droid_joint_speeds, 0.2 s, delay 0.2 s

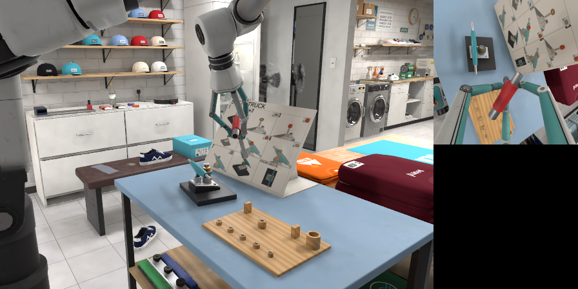R joints 112 24 -111 99 -92 59 -61, 569 42 228, 38 17 -91, 71 -69 16, 15, tips 0 -14 199, 12 7 199, -12 8 199. Torso joints 444. Base. Camera 28 -695 437, 52 82 -25, 84 -54 0

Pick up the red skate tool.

[-0.24, -0.84, 0.16, -1.26, 0.59, 0.75, -1.23, 1.00, 0.000, -0.013, 0.005, 0.016, 0.010, 0.008, -0.015, 0.010, 0.007, 0.000, 0.000, 0.000, 0.00]
